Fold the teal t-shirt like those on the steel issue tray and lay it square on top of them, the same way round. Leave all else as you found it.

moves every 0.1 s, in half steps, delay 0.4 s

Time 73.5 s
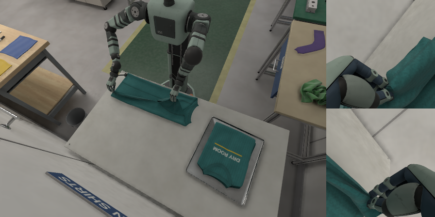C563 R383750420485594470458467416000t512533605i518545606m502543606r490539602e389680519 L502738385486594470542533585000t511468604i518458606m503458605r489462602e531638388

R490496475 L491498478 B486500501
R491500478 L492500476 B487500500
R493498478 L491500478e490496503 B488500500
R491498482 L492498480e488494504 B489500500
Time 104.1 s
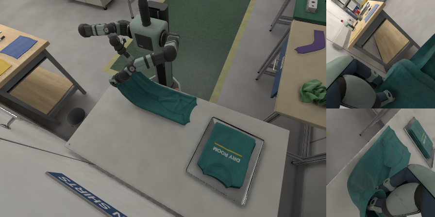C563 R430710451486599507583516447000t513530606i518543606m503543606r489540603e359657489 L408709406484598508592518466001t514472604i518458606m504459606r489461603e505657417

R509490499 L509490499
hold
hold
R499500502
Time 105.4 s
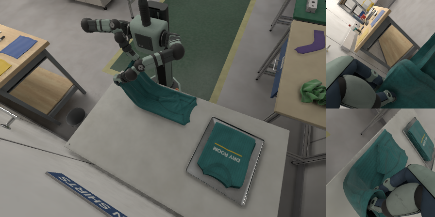C563 R439702446482598509582520447000t513530606i518543606m503543606r489539603e368651485 L417702402480597511591522466001t514472604i518458606m504459606r489461603e512656417

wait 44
B500505500
B500514500
B500525499
B500535499
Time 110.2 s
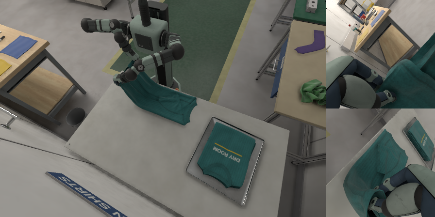C563 R439702446482598509582520447000t513530605i518543606m503543606r489539603e368651485 L416702402480597511591522466001t514472604i518458606m504459606r489461603e512656417

B500544500
B500550500
B500556500
B500560500
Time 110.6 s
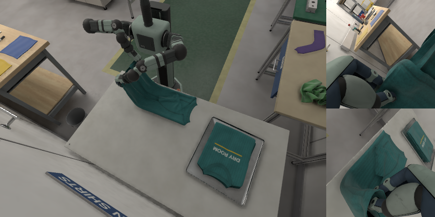C563 R447702443482598509582520447000t513530605i518543606m503543606r489539603e377650480 L424702398481598510591522466001t514471604i518457606m504459606r489461603e520656413

B500562499
B500562499
B500561500
B500558500
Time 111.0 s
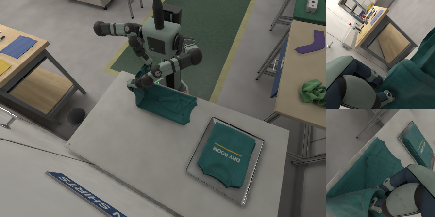C563 R465702433482598509582520447000t513530606i518543606m503543606r489539603e392651473 L443702389480598510591522466001t514471604i518457606m504458606r489461603e536656405

B501553500
B501547499
B500539499
B500531500
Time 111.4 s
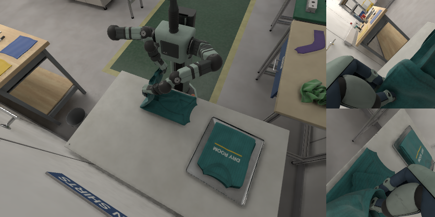C563 R493702419482598509582520447000t513530606i518543606m503543606r489539603e422651458 L470702375480597511591522466001t514471604i518457606m504458606r489461603e565656390

B500521500
B500511500
hold
hold
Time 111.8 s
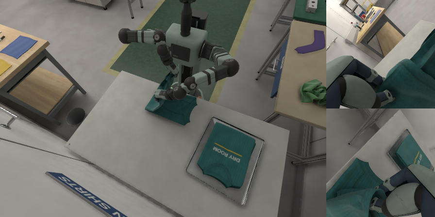C563 R508702411482598509582520447000t513530605i518543606m503543606r489539603e438651450 L486702367480597511591522466001t514471604i518457606m504458606r489461603e580656382

hold
hold
hold
hold
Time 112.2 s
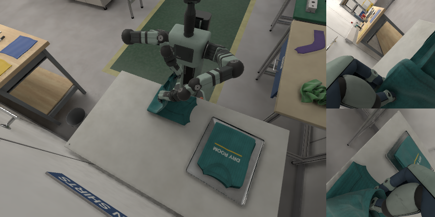C563 R511702410482598509582520447000t513530605i518543606m503543606r489539603e440651449 L488702366480597511591522466001t514471604i518457606m504458606r489461603e583656381

hold
hold
hold
hold
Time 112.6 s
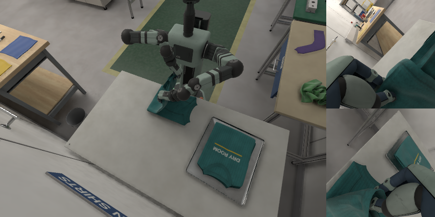C563 R511702410482598509582520447000t513530605i518543606m503543606r489539603e440651449 L488702366480597511591522466001t514471604i518457606m504458606r489461603e583656381

hold
hold
hold
hold
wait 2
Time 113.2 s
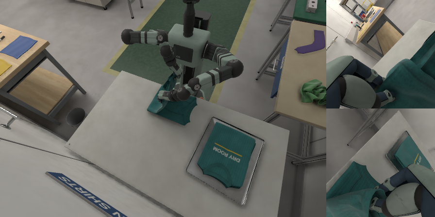C563 R510702410482598509582520447000t513530605i518543606m503543606r489539603e440651449 L488702366480597511591522466001t514471604i518457606m504458606r489461603e583656381

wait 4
R501500503 L501500503
R506504502 L506504500
R510510501499498502500 L513508498501498503500
R521518495501498504500 L524516493502498505500
R532524488504500508500 L534524487502500507500
R540532482504500508500 L542532483503500510500
R543538481503500510500 L545538482505500510500
R543542481505500510500 L542542483505500510500
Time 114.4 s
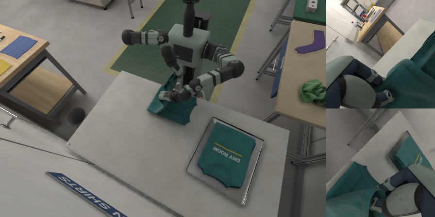C563 R513705410480598509582521448000t513530605i518543606m503543606r489539603e443651447 L490704365478597511591524467001t514471604i518457606m504458606r489461603e586658380

R540542482505500510500 L539544484505500510500
R537544485503500510500 L537546485504500508500
R534548487503500510500e552522467 L534546487504500508500
R532550488504500508500 L532548488505500510500
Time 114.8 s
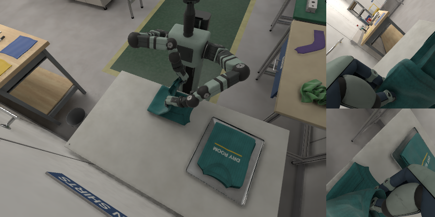C563 R522713405473596513581529449000t513530605i518543606m503543606r489539603e455651438 L499712360471595514589532468001t514471604i518457606m504458606r489461603e595665379

R530550487504500508500 L531550485505500510500
R527552488503500510500 L528552487505500510500
R525554490503500510500 L525554490505500510500
R522554491503500510500 L522556493504500508500
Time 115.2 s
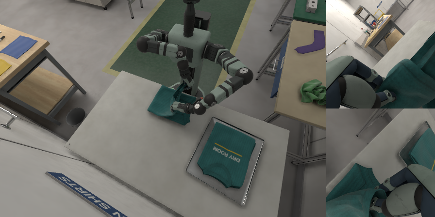C563 R528722402468593516579536450000t513530605i518543606m503543606r489539603e464653433 L506721357466593517587538469001t514471604i518457606m504458606r489461603e600670378

R520554492503500510500 L520554492504500508500
R517550495504500508500 L517550495503500510500
R511544498502500505500 L514544496504500508500
R507530498502500505500e523530489 L507530498502500505500
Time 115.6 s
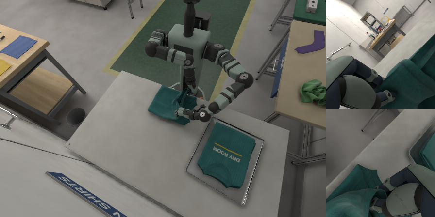C563 R534734399461590519576543451000t513530606i518543606m503543606r489539603e475658428 L512733354459589521584545470001t514471604i518457606m504458606r489461603e604679378

R504518501e512526491 L501516503
R501508503e506514496 L499506502
hold
hold
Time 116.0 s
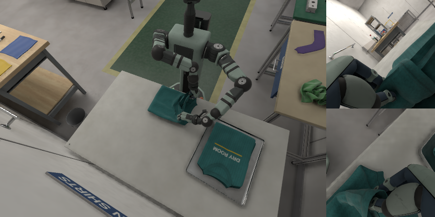C563 R538745397455587522573549452000t513530606i518543606m503543606r489539603e486665424 L516744352454586523581551471001t514471604i518457606m504458606r489461603e604687377

hold
hold
hold
L501496504
hold
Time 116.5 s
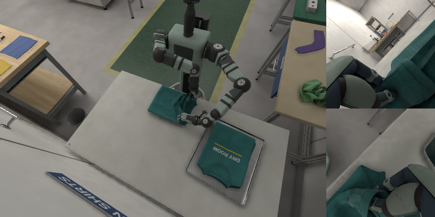C563 R538746397455587522573549452000t513530606i518543606m503543606r489539603e486667424 L516745352454586523581551471001t514471604i518457606m504458606r489461603e604688377

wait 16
R496494505 L494492504
R490486509498500499500 L489486507
R481474512497500497500 L481474510499500497500
R471464515498500495500 L475464517498500495500
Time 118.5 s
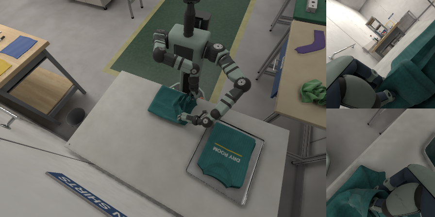C563 R538746397455587522573549452000t513530606i518543606m503543606r489539603e486667424 L516745352454586523581551471001t514471604i518457606m504458606r489461603e604688377

R466456520498502493500 L467454520496500492500e490476499
R465450522496502492500 L463450521496500492500e488476498
R463448521496500492500 L463448521496500492500
R463448521496500492500e448462528 L463448521496500492500
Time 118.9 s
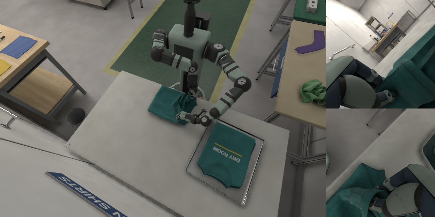C563 R534741399457588520574547452000t513530605i518543606m503543606r489539603e480663425 L512740354455587523582550471001t514471604i518457606m504458606r489461603e604685377

R467454520498500493500e453464530 L467452520496500492500
R473460518498500495500 L471458517496500494500
R481472512 L481472512
R487482508499500497500 L488484509499500497500
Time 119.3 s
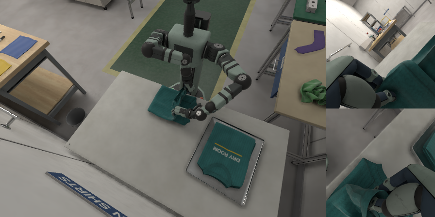C563 R527730403462591518576541450000t513530605i518543606m503543606r489539603e467657430 L505730358461590520585544470001t514471604i518457606m504458606r489461603e601678377

L494492504
hold
hold
L501498503
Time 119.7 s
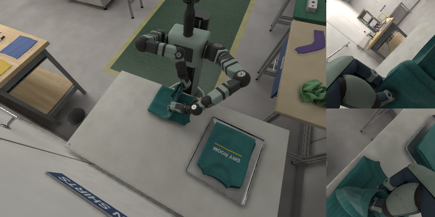C563 R522724405465592517577538449000t513530605i518543606m503543606r489539603e461653434 L500723360464591518586541469001t514471604i518457606m504458606r489461603e598674377

R499498504
hold
hold
R499498504
hold
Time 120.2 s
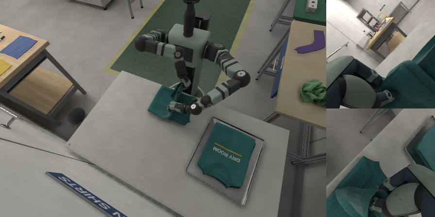C563 R522724405466592517578538450000t513530605i518543606m503543606r489539603e461653434 L500723360464591518586540469001t514471604i518457606m504458606r489461603e598674377

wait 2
R492494506 L492494506
R483486511499500497500 L483486511499500497500
R471476517498500495500 L471474517498500495500
R458466523496500494500 L456464523496500494500
R446458528496500492500t506541475 L446458528496500492500
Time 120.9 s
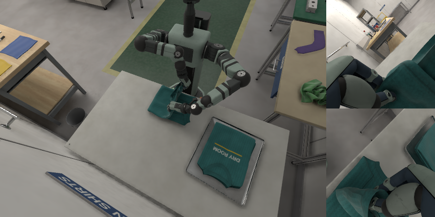C563 R522723406465592517577538450000t513530605i518543606m503543606r489539603e460652435 L500723361464591518586540469001t514471604i518457606m504458606r489461603e597673377

R440454532497500490500e428498549 L441454530496500492500
R439452534497500490500e428502553 L438452531494500492500
R440456532496500492500e433504559 L438454533494500492500
R438460533496500492500e437506565 L438460533494500492500
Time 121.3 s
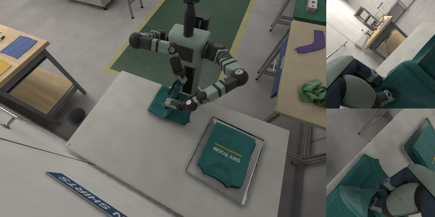C563 R515718409469594515579534449000t513530605i518543606m503543606r489539603e453651439 L493717364467593517587537468001t514471604i518457606m504458606r489461603e593670377

R435464534496500492500e438512569 L435464534494498492500
R432470536496500492500e439518572 L432470536496498492500
R430478537496500492500 L432478538496500492500
R430484537496500492500 L430484537496500492500
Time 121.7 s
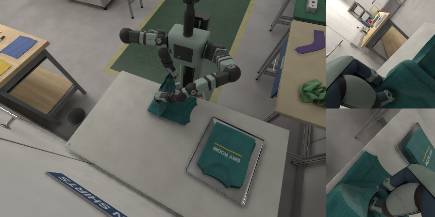C563 R500707416476596511581526448000t513531605i518543606m503543606r489539603e434651456 L478707371474596513590529467001t514471604i518458606m504458606r489461603e578661378

R432488538498500493500 L430486537496500492500
R438490533498500493500 L436488533496500494500
R448490528498500495500e477518566 L448492528498500495500
R464492519499500497500e487508549 L466494520497500497500
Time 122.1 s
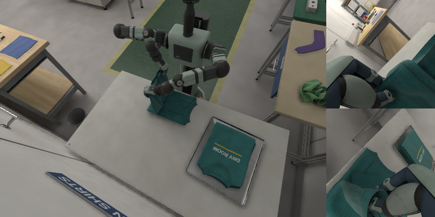C563 R485702424482598508583519447000t513531605i518543606m503543606r489539603e422656473 L463702379480597510592522466001t514471604i518458606m504458606r489461603e563655383

R481494512499500497500 L481496512
R496496505500500500500 L494496504
R502498501
L504498501500500500500
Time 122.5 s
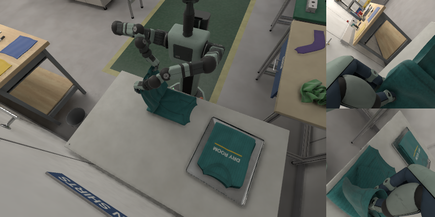C563 R472701430486599506583515447000t513531605i518543606m503543606r489539603e416660487 L450700385484598508592517466001t514471604i518458606m504458606r489461603e549654389

hold
hold
hold
R504500499 L504500499
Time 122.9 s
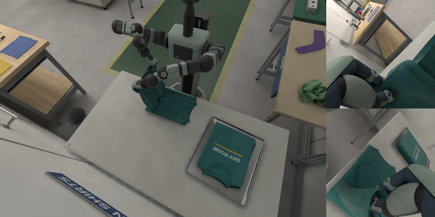C563 R472700430486599506583515447000t513531605i518543606m503543606r489539603e416660489 L449699385484598508592518466001t514471604i518458606m504458606r489461603e548654389

R507500498 L506500500
L506500500
hold
L504498501
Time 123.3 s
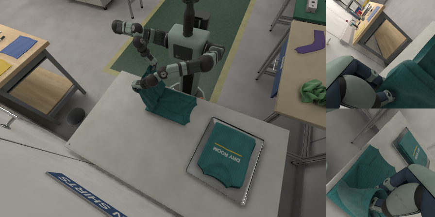C563 R471700430486599506583515447000t513531605i518543606m503543606r489539603e416660489 L449699385484598508592517466001t514471604i518458606m504458606r489461603e548654389

hold
hold
hold
R515496501 L513498498
